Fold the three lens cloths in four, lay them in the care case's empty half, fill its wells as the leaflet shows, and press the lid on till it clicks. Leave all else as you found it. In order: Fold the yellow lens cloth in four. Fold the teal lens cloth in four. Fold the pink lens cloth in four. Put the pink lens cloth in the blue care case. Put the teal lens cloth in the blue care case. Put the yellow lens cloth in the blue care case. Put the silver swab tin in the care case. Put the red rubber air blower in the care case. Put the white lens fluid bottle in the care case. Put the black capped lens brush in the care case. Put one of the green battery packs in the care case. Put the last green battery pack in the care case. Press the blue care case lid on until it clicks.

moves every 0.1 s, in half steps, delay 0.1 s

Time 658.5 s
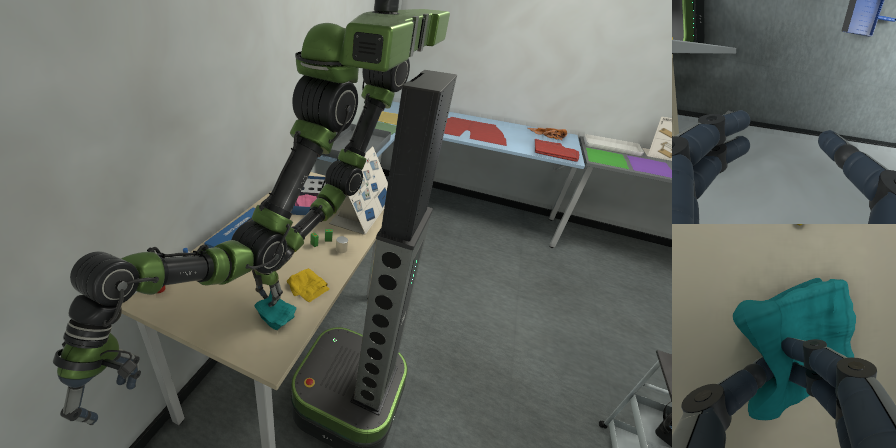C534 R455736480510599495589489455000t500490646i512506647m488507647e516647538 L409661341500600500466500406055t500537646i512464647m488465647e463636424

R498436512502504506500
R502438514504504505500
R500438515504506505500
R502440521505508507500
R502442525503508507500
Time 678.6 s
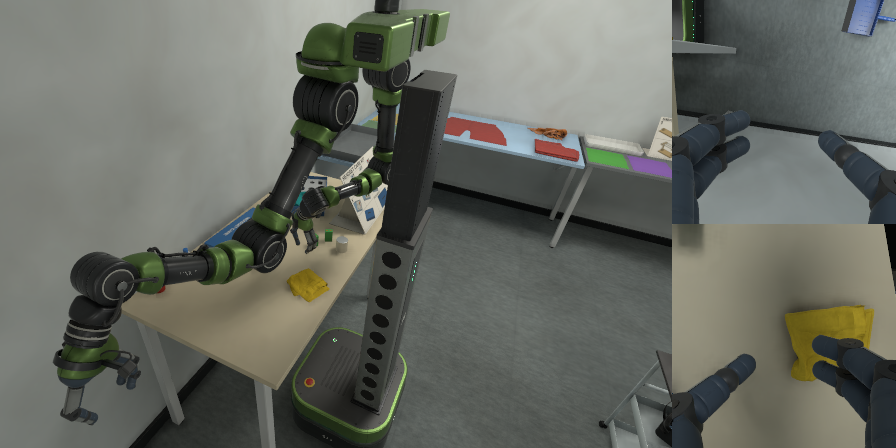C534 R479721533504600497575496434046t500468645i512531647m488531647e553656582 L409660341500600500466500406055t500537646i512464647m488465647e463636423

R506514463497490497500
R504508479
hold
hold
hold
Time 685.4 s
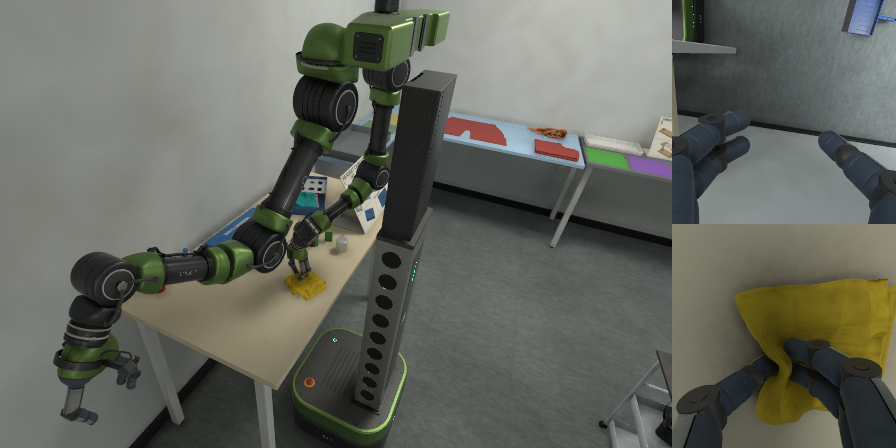C534 R477747523510599490575486435002t500489646i512507647m488508648e543657572 L409660341500600500466500406055t500537646i512464647m488465647e463636423

Rt500506500i500493499m500493499
Rt500508497i500493497m500493497
Rt500520490i500484492m500483492
Rt500530482i500476487m500475486
Rt500531480i500474485m500473485
hold
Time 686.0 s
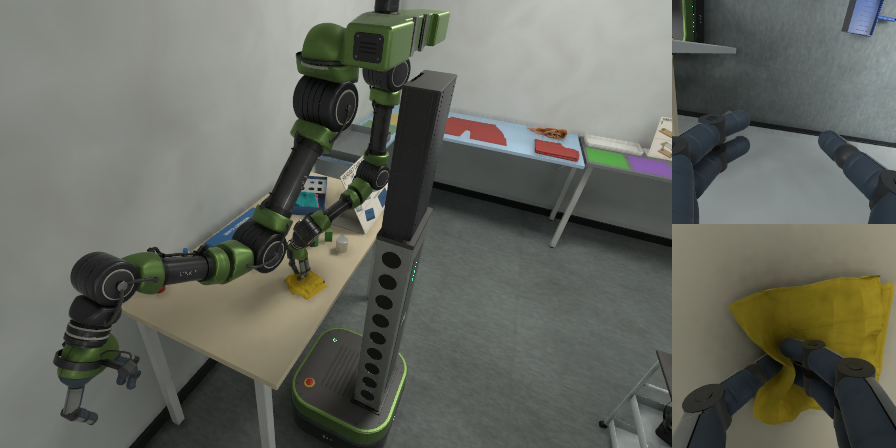C534 R477747523510599490575486435000t500492645i512505647m488505647e543657572 L409660341500600500466500406055t500537646i512464647m488465647e463636423

hold
R503494501
R501486502
R501474502503498501500
R499462503503498503500
R500450504503500503500
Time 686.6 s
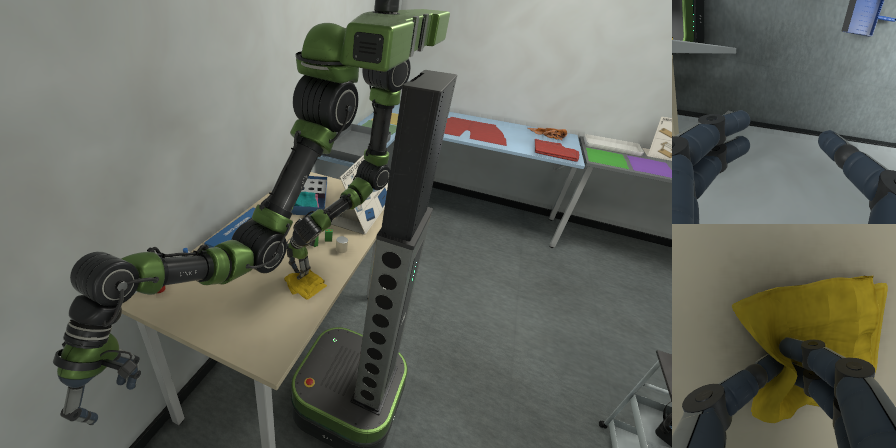C534 R477744523510599491575487436000t500492645i512505647m488505647e544657573 L409660341500600500466500406055t500537646i512464647m488465647e463636423

R500440504504500505500
R499432507504500505500
R498428512507500506500
R498428516507504506500
R497428519507506506500
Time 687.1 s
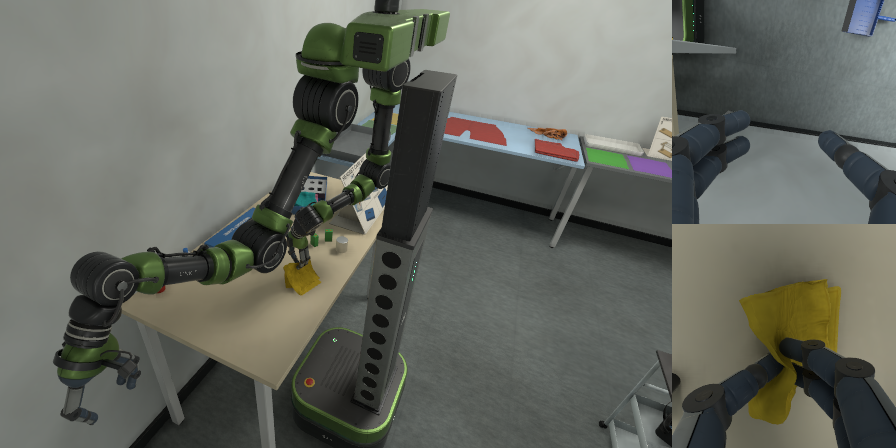C534 R476729525506600495576492435000t500492645i512505647m488505647e547657576 L409660341500600500466500406055t500537646i512464647m488465647e463636423

R495428524505506507500
R495430530504508505500
R495436539504512505500
R495444545503514503500
R495452554503516503500
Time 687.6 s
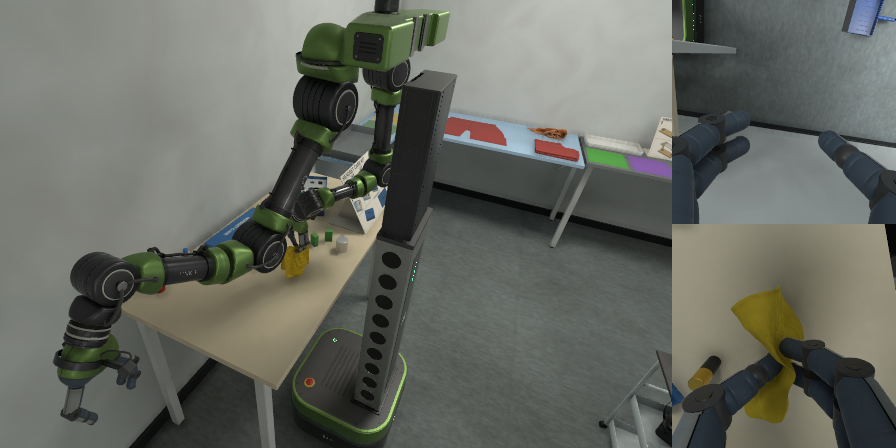C534 R474714532502600498571497429000t500492645i512505647m488505647e550657579 L409660341500600500466500406055t500537646i512464647m488465647e463636423

R494460563503520501500
R496466567503522501500
R497472571503524501500
R498476572503524501500
R496480573503524501500
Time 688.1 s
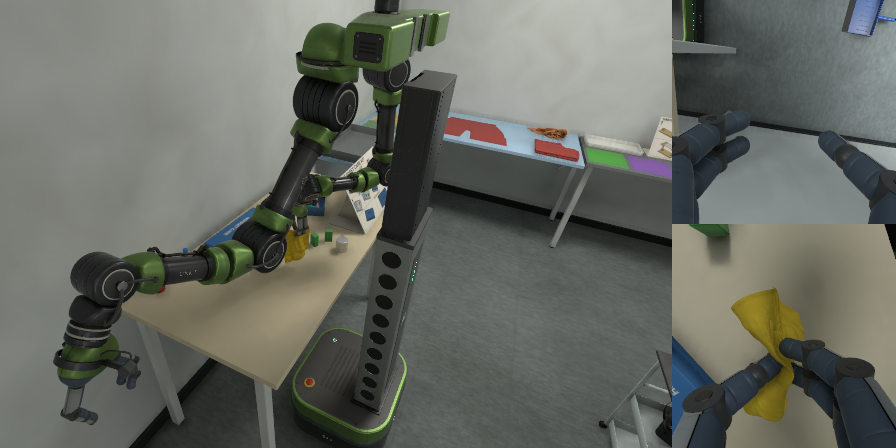C534 R473708545501600499560499420000t500492645i512505647m488505647e555656580 L409660341500600500466500406055t500537646i512464647m488465647e463636423

R497484575503522501500
R500490576502522499500
R500494576500522500500
R500498576501522502500
R500500576501522502500
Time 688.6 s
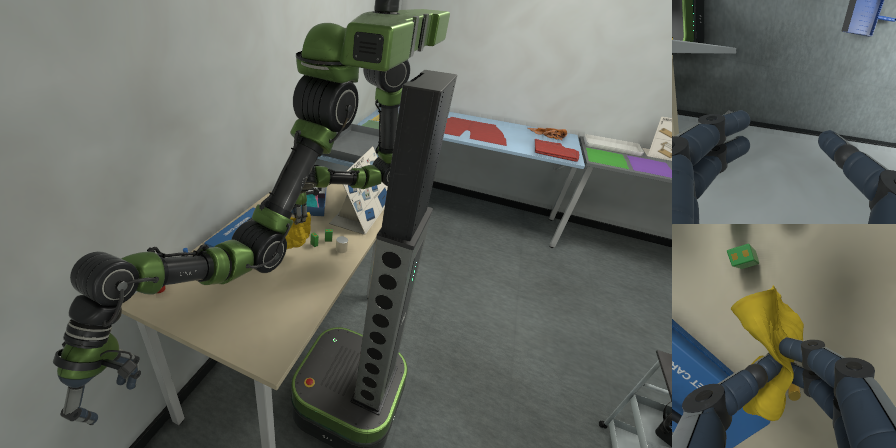C534 R472705561501600499545499411000t500492645i512505647m488505647e560656579 L409660341500600500466500406055t500537646i512464647m488465647e463636423

R500500576503520501500
R500500576502520499500
R500500576502520499500
R502500575500520500500
R502502575501520502500
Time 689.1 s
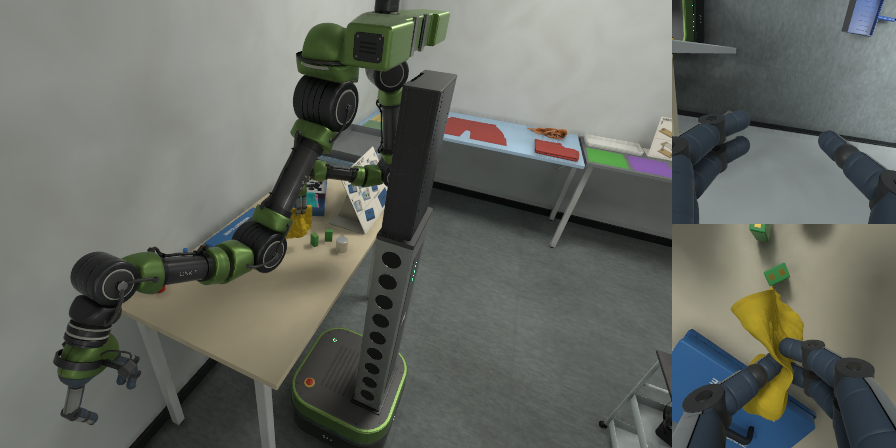C534 R471705580501600499529499404000t500492645i512505647m488505647e561656575 L409660341500600500466500406055t500537646i512464647m488465647e463636423

R502502577501520502500
R502502577503520501500
R502502577502520499500
R504504575502518499500
R505506572502518499500
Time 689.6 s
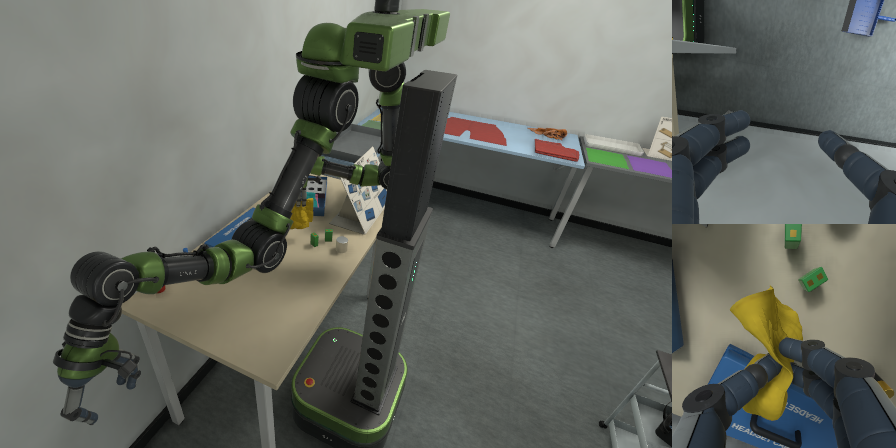C534 R471706595501600499516499401000t500492645i512505647m488505647e559656571 L409660341500600500466500406055t500537646i512464647m488465647e463636423

R505506568503516501500
R504506559501514502500
R504506550501512502500
R504504540500510500500
R504502529
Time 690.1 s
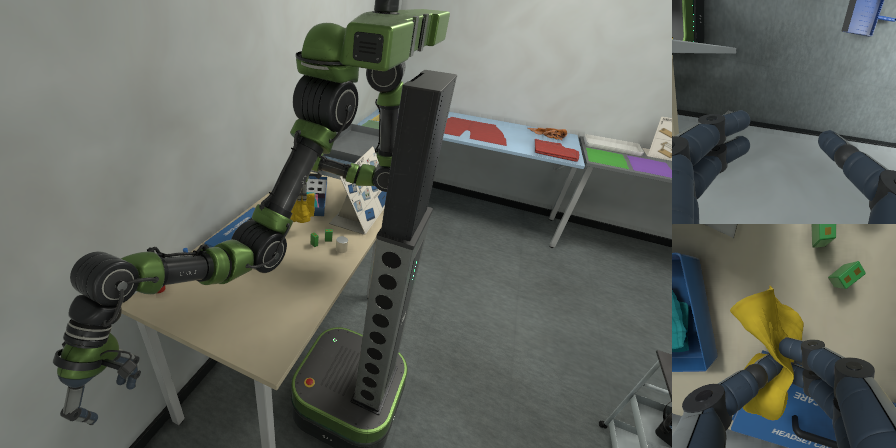C534 R472707609501600499504499400000t500492645i512505647m488505647e556657570 L409660341500600500466500406055t500537646i512464647m488465647e463636423

R503500516
R503500507
hold
hold
hold
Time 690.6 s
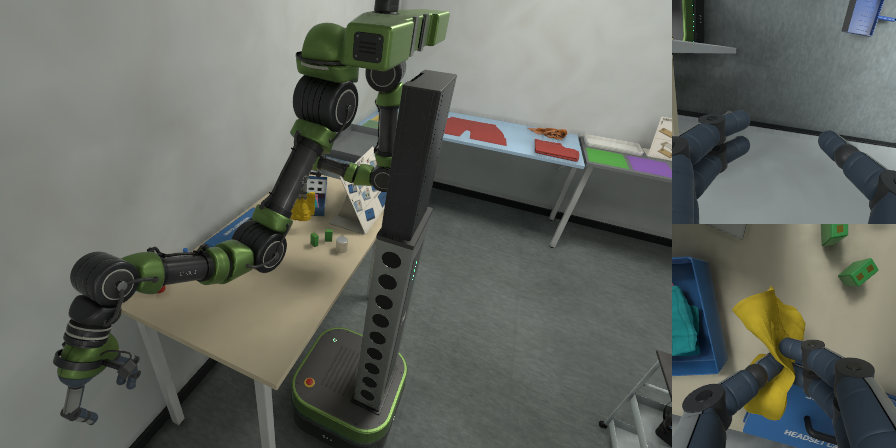C534 R472707611501600499503499400000t500492645i512505647m488505647e555657569 L409660341500600500466500406055t500537646i512464647m488465647e463636423

hold
hold
hold
hold
hold
